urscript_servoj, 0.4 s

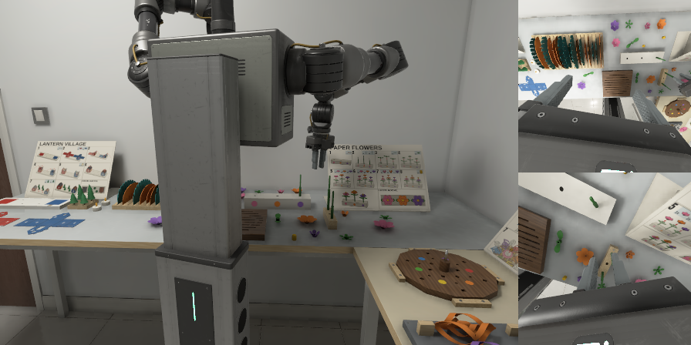R joints 101 31 -119 119 -62 -4 124, 455 -210 208, 4 6 -100, 78 -63 0, 26. L joints 147 25 -124 104 -73 48 161, 470 227 544, 0 0 -100, 0 -100 0, 110. Torso joints 854. Base. Camera -741 -369 474, 92 32 -24, 32 -95 -1
servoj([1.7690, 0.5469, -2.0720, 2.0824, -1.0835, -0.0777, 2.1564]) # right
rq_move(196) # right
servoj([2.5708, 0.4309, -2.1692, 1.8195, -1.2670, 0.8301, 2.8098]) # left
rq_move(0) # left
set_torso([0.854])
set_base([0.000, 0.000, 0.0000])

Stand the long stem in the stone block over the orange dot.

servoj([1.7925, 0.6333, -2.1222, 2.1469, -1.1230, -0.0695, 2.0807]) # right
servoj([2.5690, 0.4321, -2.1692, 1.8213, -1.2659, 0.8272, 2.8113]) # left
set_torso([0.855])
set_base([0.000, 0.000, -0.0002])
